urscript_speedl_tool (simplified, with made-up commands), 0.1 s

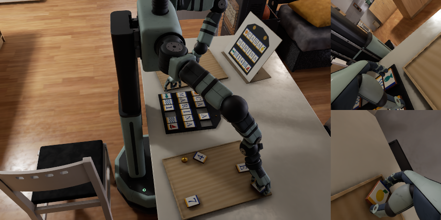R 402 1144 634, 0 100 0, 58 0 -81, 51, tips 13 7 105, 20 71 106, 5 71 106, -8 34 49. L 47 1115 1222, -2 100 2, 92 1 39, 67, tips 13 1 105, 20 -79 106, 5 -79 105, -8 -34 55. Base. Camera 1170, 0 73 69, 100 0 0

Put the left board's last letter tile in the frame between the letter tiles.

right: speedl(in_tool([0.000, -0.045, -0.070, 0.00, -0.01, -0.10]), a=5)
right: rq_move(140)
right: set_thumb([0.000, 0.000, 0.000])
right: set_index([0.000, 0.000, 0.000])
right: set_middle([0.000, 0.000, 0.000])
right: set_ring([0.000, 0.010, -0.016])
left: speedl(in_tool([0.056, 0.216, 0.004, -0.04, -0.05, -1.16]), a=5)
left: rq_move(43)
left: set_thumb([0.000, 0.000, 0.000])
left: set_index([0.000, 0.000, 0.000])
left: set_middle([0.000, 0.000, 0.000])
left: set_ring([0.000, 0.000, 0.000])
set_base([0.000, 0.000, 0.00])
